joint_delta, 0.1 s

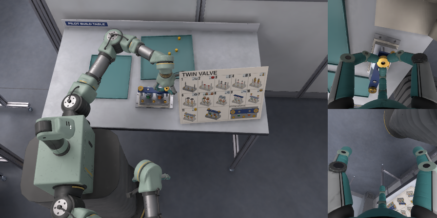R joints 105 37 -77 126 -111 125 139, 355 -140 185, 0 0 -100, 0 100 0, 142, tips 0 -82 147, 71 41 147, -71 41 147. L joints 104 65 -96 106 -122 115 -48, 452 377 103, 1 0 -100, 63 -78 1, 21, tips 0 20 131, 15 -9 132, -16 -8 131. Torso joints 331. Base. Camera 412 -413 1436, 1 45 -89, 100 -7 -2

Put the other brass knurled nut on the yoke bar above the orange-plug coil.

L501500499498501499492485t500491495i488509491m513506492 B500500500
